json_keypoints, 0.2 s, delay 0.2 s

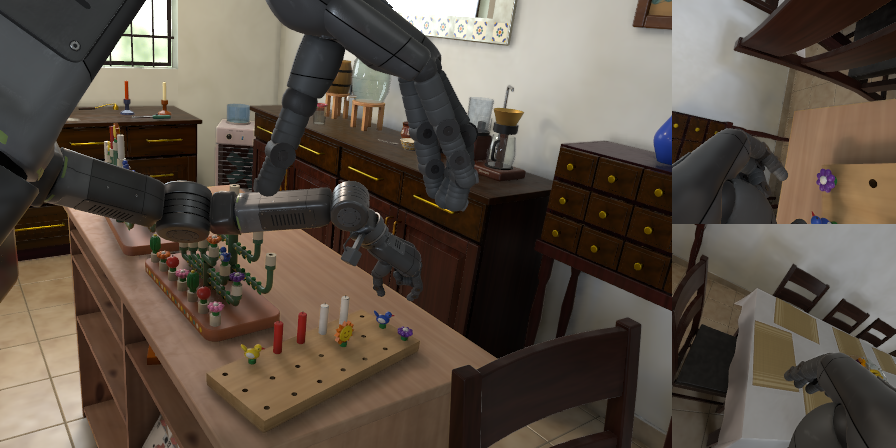R 440 -320 534, 0 0 -100, 100 0 0, 96, tips 15 -12 123, 21 106 124, 4 106 125, -13 107 122, -28 104 102. L 692 313 130, 11 36 -93, -95 32 1, 26, tips 15 -18 124, 15 -76 125, 6 -44 74, -10 -40 66, -21 -39 59. Base. Camera 352 -688 637, 19 92 -34, 98 -17 8
{"right": {"points": [440.3, -320.2, 653.9, 381.9, -320.4, 534.1, 497.9, -320.3, 533.7], "thumb": [15.0, -12.0, 123.1], "index": [21.1, 105.6, 124.2], "middle": [4.0, 106.3, 125.3], "ring": [-12.5, 106.7, 121.6], "little": [-28.1, 104.4, 102.2]}, "left": {"points": [679.3, 269.3, 241.0, 670.5, 320.2, 130.2, 714.3, 305.5, 129.6], "thumb": [15.3, -18.3, 124.0], "index": [15.4, -75.5, 125.1], "middle": [6.5, -43.6, 74.0], "ring": [-10.2, -40.3, 65.7], "little": [-21.3, -39.4, 59.4]}, "base": [0.0, 0.0, 0.000]}

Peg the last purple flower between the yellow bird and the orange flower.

{"right": {"points": [440.9, -321.0, 653.6, 382.3, -321.1, 533.9, 498.3, -321.0, 533.3]}, "left": {"points": [707.9, 262.2, 196.7, 700.4, 314.2, 86.4, 744.2, 299.9, 86.3], "thumb": [15.6, -18.9, 124.0], "index": [15.8, -75.7, 125.2], "middle": [6.5, -43.4, 73.4], "ring": [-10.4, -40.4, 65.3], "little": [-21.0, -39.5, 59.6]}, "base": [-0.1, 0.1, 0.000]}
